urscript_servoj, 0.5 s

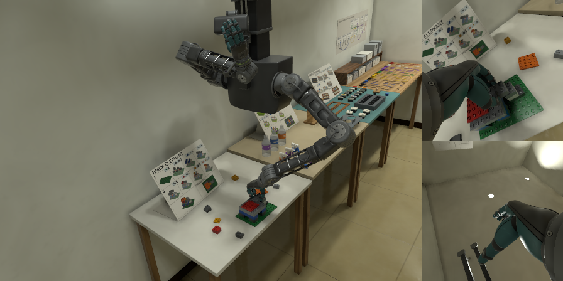R joints 126 -7 -97 94 -25 -96 -31, 397 159 1701, 11 -41 91, 63 73 25, 96, tips 15 -12 123, 21 106 124, 4 106 125, -13 107 122. L joints 37 63 -89 113 83 -33 -56, 276 177 844, -4 0 -100, 2 100 0, 25, tips 16 -26 124, 24 -66 125, 6 -66 124, -10 -43 56. Torso joints 501. Base. Camera 1350 999 1862, -62 -64 -44, -68 73 -11
servoj([2.2071, -0.1245, -1.6979, 1.6325, -0.4377, -1.6803, -0.5460]) # right
rq_move(0) # right
set_thumb([0.015, -0.012, 0.123]) # right
set_index([0.021, 0.106, 0.124]) # right
set_middle([0.004, 0.106, 0.125]) # right
set_ring([-0.013, 0.107, 0.122]) # right
servoj([0.6481, 1.1072, -1.5556, 1.9640, 1.4531, -0.5674, -0.9806]) # left
rq_move(188) # left
set_thumb([0.016, -0.026, 0.124]) # left
set_index([0.024, -0.066, 0.125]) # left
set_middle([0.006, -0.066, 0.124]) # left
set_ring([-0.010, -0.043, 0.056]) # left
set_torso([0.501])
set_base([0.000, 0.000, 0.0000])

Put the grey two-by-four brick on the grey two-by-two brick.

servoj([2.2085, -0.1241, -1.6961, 1.6315, -0.4360, -1.6779, -0.5467]) # right
servoj([0.6464, 1.1145, -1.5558, 1.9725, 1.4428, -0.5711, -0.9692]) # left
rq_move(226) # left
set_thumb([0.018, -0.058, 0.112]) # left
set_index([0.022, -0.050, 0.120]) # left
set_middle([0.005, -0.052, 0.118]) # left
set_torso([0.500])
set_base([0.000, 0.000, -0.0001])
